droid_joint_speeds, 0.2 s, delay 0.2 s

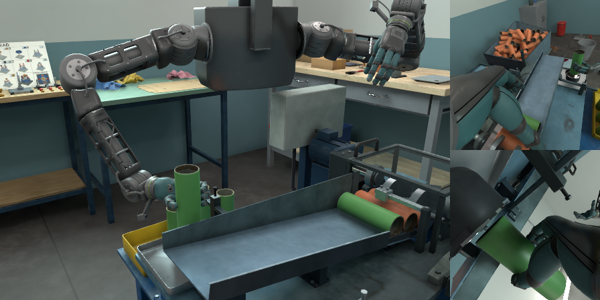R joints 44 79 -105 104 66 63 -104, 456 -351 310, 98 -6 21, 6 100 -2, 53, tips 16 12 124, 21 79 125, 4 80 125, -13 80 122. L joints 55 68 -32 126 101 -77 29, 411 184 578, -25 -32 -91, -84 54 4, 96, tips 15 12 123, 21 -106 124, 4 -106 125, -13 -107 122. Torso joints 304. Base. Camera 1274 -561 739, -88 33 -33, 35 94 -1

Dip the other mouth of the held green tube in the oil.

[-0.12, -0.24, 0.00, -0.30, 0.01, 0.13, 0.01, 0.60, 0.000, 0.000, 0.000, 0.000, 0.000, 0.000, 0.000, 0.000, 0.000, 0.000, 0.000, 0.000, 0.00, 0.00, 0.00, -0.01, 0.00, 0.00, -0.01, 0.00, 0.000, 0.000, 0.000, 0.000, 0.000, 0.000, 0.000, 0.000, 0.000, 0.000, 0.000, 0.000, 0.000, 0.000, 0.000, 0.00]
